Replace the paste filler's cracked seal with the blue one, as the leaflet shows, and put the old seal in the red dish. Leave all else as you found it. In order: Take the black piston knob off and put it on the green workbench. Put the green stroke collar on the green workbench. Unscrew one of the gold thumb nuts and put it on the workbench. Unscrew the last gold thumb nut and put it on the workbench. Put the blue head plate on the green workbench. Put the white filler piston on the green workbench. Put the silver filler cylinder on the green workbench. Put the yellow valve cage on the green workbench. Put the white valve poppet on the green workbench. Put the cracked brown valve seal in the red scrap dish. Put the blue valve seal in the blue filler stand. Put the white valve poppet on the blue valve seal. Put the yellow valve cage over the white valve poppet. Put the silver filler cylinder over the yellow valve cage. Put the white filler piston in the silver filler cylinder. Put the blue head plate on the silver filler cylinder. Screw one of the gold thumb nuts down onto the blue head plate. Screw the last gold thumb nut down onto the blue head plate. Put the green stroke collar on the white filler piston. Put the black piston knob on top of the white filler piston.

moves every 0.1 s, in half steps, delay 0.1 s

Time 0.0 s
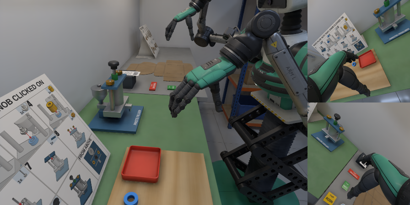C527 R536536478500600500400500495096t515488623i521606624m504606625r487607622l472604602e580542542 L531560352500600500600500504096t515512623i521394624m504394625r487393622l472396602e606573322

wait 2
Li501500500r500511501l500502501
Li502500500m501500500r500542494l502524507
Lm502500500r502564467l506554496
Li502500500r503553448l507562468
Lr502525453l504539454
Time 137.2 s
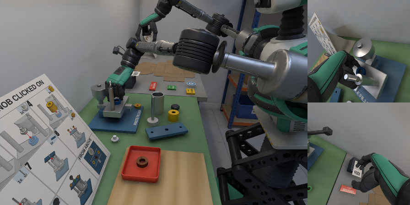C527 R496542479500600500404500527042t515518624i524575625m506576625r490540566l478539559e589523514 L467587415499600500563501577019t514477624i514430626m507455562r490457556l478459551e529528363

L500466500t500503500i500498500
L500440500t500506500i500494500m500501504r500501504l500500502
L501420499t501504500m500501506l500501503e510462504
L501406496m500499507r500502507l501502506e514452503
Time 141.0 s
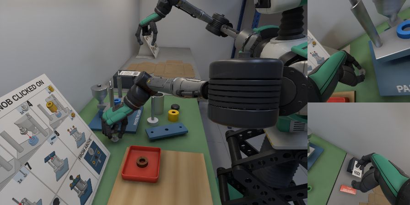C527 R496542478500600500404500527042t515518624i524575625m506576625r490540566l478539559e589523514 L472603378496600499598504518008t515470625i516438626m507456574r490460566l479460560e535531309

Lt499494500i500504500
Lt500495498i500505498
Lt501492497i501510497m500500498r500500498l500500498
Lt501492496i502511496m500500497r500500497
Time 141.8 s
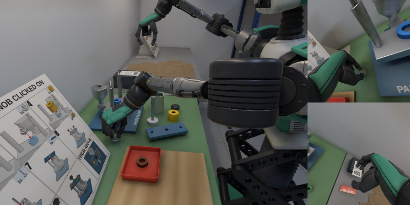C527 R496542479500600500404500527042t515518624i524575625m506576625r490540566l478539559e589523514 L472603378496600499598504518001t515466624i516444625m507456571r490460563l479460557e535531309

L500490500m500500497r500500497l500500498
L500482500m500500497l500500498
L501476499
L501476499m500500497r500499497l500499498
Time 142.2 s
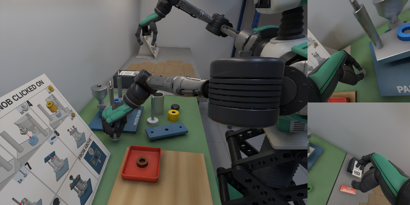C527 R496542479500600500404500527042t515518624i524575625m506576625r490540566l478539559e589523514 L472601378496600499598504518001t515466624i516444625m507456566r490460559l479460554e536530309

L500484500
hold
Lm500499498r499499499l500499498
hold
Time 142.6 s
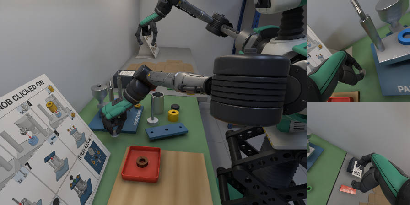C527 R496542479500600500404500527042t515518624i524575625m506576625r490540566l478539559e589523514 L472598378496600499598504518001t515466624i516444625m507455564r490459557l479459552e536529309

L501496501
L501484501r500498499
L500466500e506482497
L500440500e509470497
L501418499
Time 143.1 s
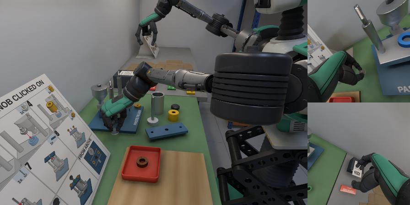C527 R496542478500600500404500527042t515518624i524575625m506576625r490540566l478539559e589523514 L472595378496600499598504518001t515466624i516444625m507455563r490457556l478459551e536528308

L501406499
L499398501
L498396510e508462509
L498400521500498500500e502458523
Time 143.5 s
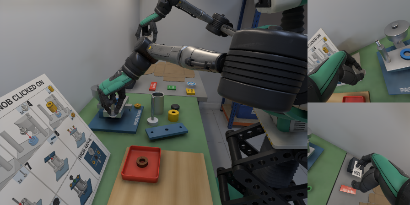C527 R496542478500600500404500527042t515518624i524575625m506576625r490540566l478539559e589523514 L471576378496600499598504518001t515465624i516444625m507455563r490457556l478459551e539521307

L498418532500490500500
L498438541501480499500
L495460547501472499500
L495470549500466500500
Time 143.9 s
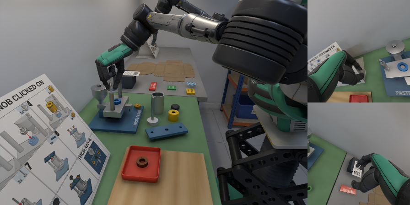C527 R497542478500600500404500527042t515518624i524575625m506576625r490540566l478539559e589523514 L471558385496600500597504525001t515465624i516444625m507455563r490457556l478459551e538513315

L496478554500464500500
L495482558500464500500
L493488559501464499500e490488596
L495494558501464499500
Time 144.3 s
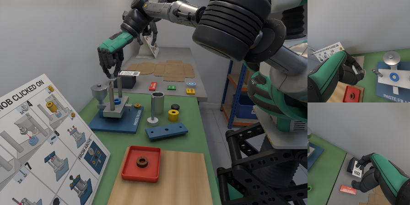C527 R496542478500600500404500527042t515518624i524575625m506576625r490540566l478539559e589523514 L470553396497600499587503550001t515465624i516444625m507455563r490457556l478459551e533510333

L495500552501466501500
L495510547501466501500
L495522544500470500500
L496538542500478500500
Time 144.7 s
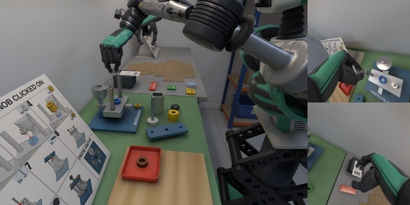C527 R496542479500600500404500527042t515518624i524575625m506576625r490540566l478539559e589523514 L468553407497600499571503571001t515465624i516444625m507455563r490457556l478459551e532511353

L497564534499488501500t502489496
L497586523
L498588510e490532507
L500576503
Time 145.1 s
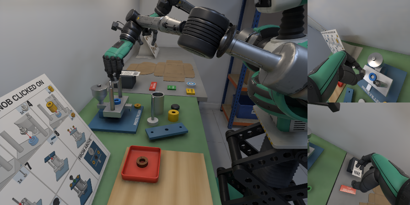C527 R496542479500600500404500527042t515518624i524575625m506576625r490540566l478539559e589523514 L468566415497600498563503578001t515465624i516444625m507455563r490457556l478459551e531519363

L503554500
L501536499
L500518500
hold
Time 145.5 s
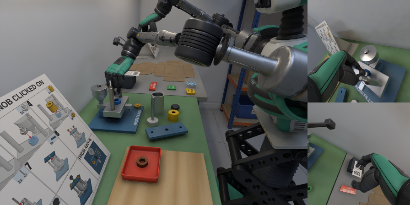C527 R496542479500600500404500527042t515518624i524575625m506576625r490540566l478539559e589523514 L468578415497600498563503578001t516465624i516444625m507455563r490457556l478459551e530523363

hold
hold
L500504497
L501510496
L500514497499500499500
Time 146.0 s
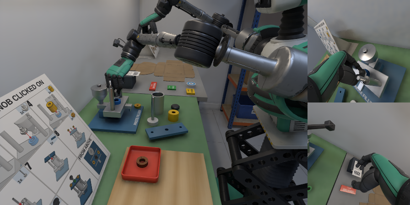C527 R496542479500600500404500527042t515518624i524575625m506576625r490540566l478539559e589523514 L467579415497600498563503578001t516465624i516444625m507455563r490457556l478459551e530524363

L501512499
L500512500
L500510500
hold
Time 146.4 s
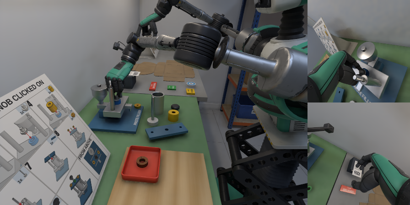C527 R496542479500600500404500527042t515518624i524575625m506576625r490540566l478539559e589523514 L467582415498600498563503578001t516465624i516444625m507455563r490457556l478459551e529525363

hold
hold
Lt501494498i501505498
Lt500501500i500501500
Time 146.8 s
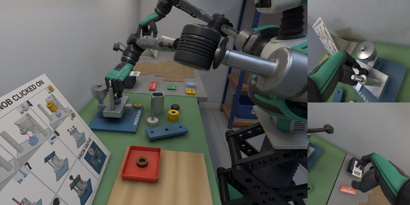C527 R496542479500600500404500527042t515518624i524575625m506576625r490540566l478539559e589523514 L467583415498600498563503578001t516465624i516444625m507455563r490457556l478459551e529526363

L501498499i500499500
L501496499t500501500i500498500
L500484500t500502500i500498500
L501468501t500503500i499497500
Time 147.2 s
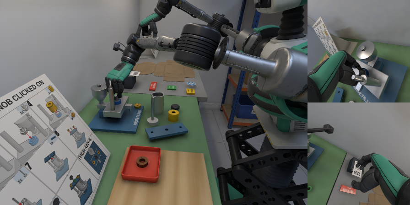C527 R496542479500600500404500527042t515518624i524575625m506576625r490540566l478539559e589523514 L468583415498600498563503578004t515467624i516442626m507455563r490457556l478459551e529526363

L508444500t500508500i499490500m500502503r500502504l500501503
L517428500t500513500i499485500m500501504e510460496
L535428499t500517500i500482500m499501508r500502507l501502506
L558442500t500514500i500486500l500501503
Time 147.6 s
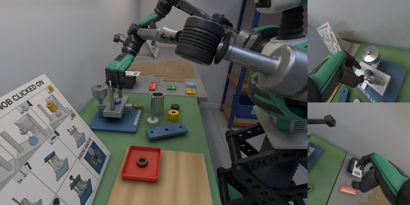C527 R496542479500600500404500527042t515518624i524575625m506576625r490540566l478539559e589523514 L470570415497600498563503578019t515477624i515430626m507456566r490459559l478460553e531518361

L579470499501500499500t500508500m500500506
L592496500m500500504r500500502l500500502e502478465
L596516499r500500502e503482469
L598526501500502497500m500500502r500500502e507478479
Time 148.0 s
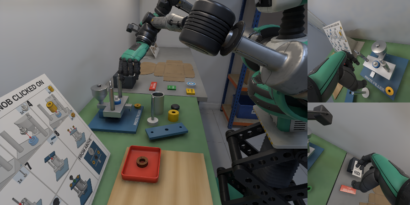C527 R496542479500600500404500527042t515518624i524575625m506576625r490540566l478539559e589523514 L485565415497600499563503577035t515488624i515420626m506456572r490459563l478461556e532513355

L599532502501502496500r500500502l501500502e507480485
L600534501501500496500e510478496
L598536501e514472500
L593542499501500496500e507488507
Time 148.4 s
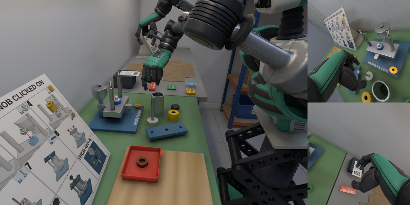C527 R496542479500600500404500527042t515518624i524575625m506576625r490540566l478539559e589523514 L506571415498600499564502577035t515488624i515419626m506456574r490459566l479461559e533509352

L579552499e498506510
L562562501e493518515
L542572501e490526521
L527572502
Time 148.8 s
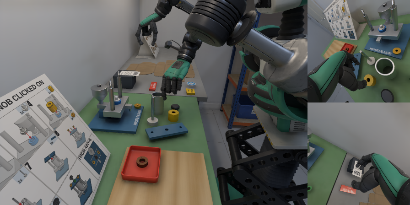C527 R497542478500600500404500527042t515518624i524575625m506576625r490540566l478539559e589523514 L522582414499600500564501577035t515488624i515419626m506456574r490459566l479461559e534509354

L514560500
L506540500
L501520499
hold
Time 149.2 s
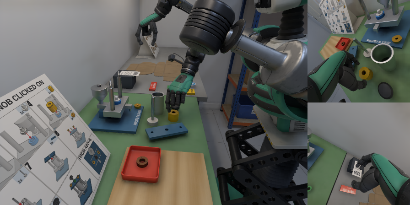C527 R496542479500600500404500527042t515518624i524575625m506576625r490540566l478539559e589523514 L526595414500600500564501577035t515488624i515419626m506456574r490459566l479461559e532514358

hold
hold
L500512500
L500526500
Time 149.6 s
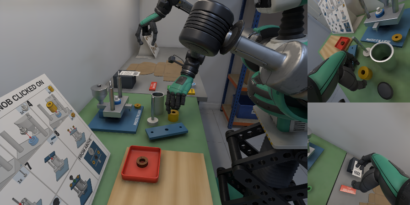C527 R496542479500600500404500527042t515518624i524575625m506576625r490540566l478539559e589523514 L526596414500600500564500577035t515488624i515419626m506456574r490459566l479461559e532514358

L499532501
L500528500
L500518500
hold
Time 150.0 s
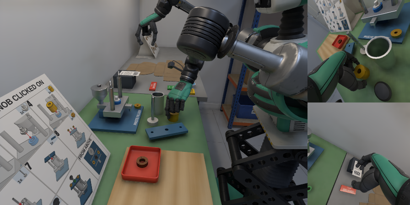C527 R496542479500600500404500527042t515518624i524575625m506576625r490540566l478539559e589523514 L526602414500600500564500577035t515488624i515419626m506456574r490459566l479461559e531518359

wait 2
L501498499t500495500i500505500
L501496499
L500498500t500495500i500505500
Lt500496500i500505500
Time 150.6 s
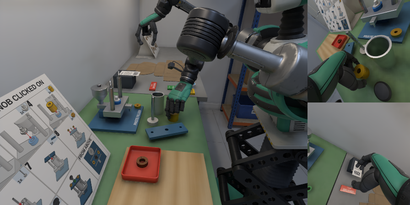C527 R496542479500600500404500527042t515518624i524575625m506576625r490540566l478539559e589523514 L526602414500600500564500577029t515484624i515423626m506456574r490459566l479461559e531518359

Lt500496500
Lt500501500i500501500
Lt500493499i500508498m500500499r500500499
Lt501485497i502516496m500500497r500500497l500500498
L500492500t501478495i502521494
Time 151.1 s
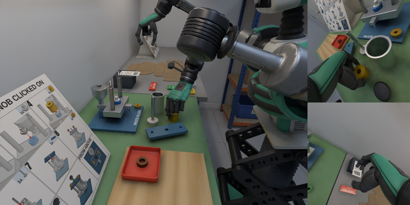C527 R496542479500600500404500527042t515518624i524575625m506576625r490540566l478539559e589523514 L526602414500600500564500577026t515483624i515427625m506456574r490459566l479461559e531518359

L501482499i502520495m500500497r500500497l501500497
L501476499t501478495i502520495m500500497r500500497
L500476500m500500497l501499498e504484493
L500484500m500500497r500500497l500500498e504488499
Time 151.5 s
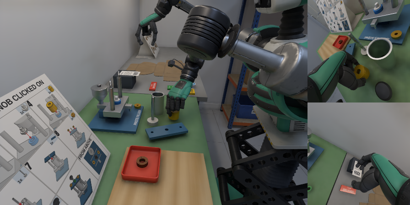C527 R496542479500600500404500527042t515518624i524575625m506576625r490540566l478539559e589523514 L526599414500600500564500577024t515481624i515427625m506456570r490459562l479461556e531516358

Le503492500
Li503521495m500500497r500500497l500500498
hold
Lm500500497r500499497l500499498
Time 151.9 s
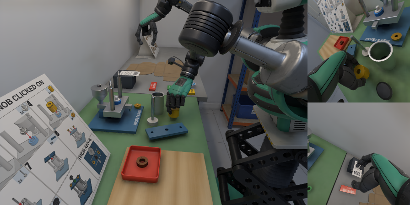C527 R496542479500600500404500527042t515518624i524575625m506576625r490540566l478539559e589523514 L526597414500600500564500577024t515481624i515427625m506456567r490460560l479460554e532515358

hold
L500490500m500499498l500499498
L500476500
L494454500m500499498r499499499l500499499
